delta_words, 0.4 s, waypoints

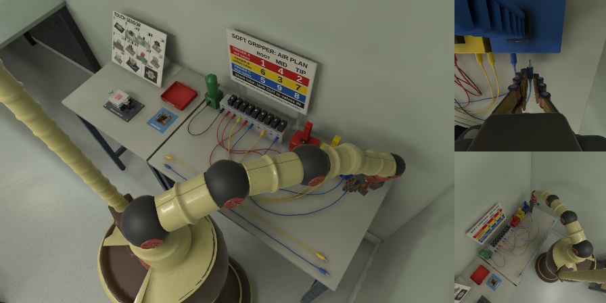R 411 1232 551, -23 96 16, 78 28 -56, 12. Base. Camera 2135, -7 85 52, 100 9 0

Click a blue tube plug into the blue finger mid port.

R right 2 down 3 away 3 tipright 1 close 12
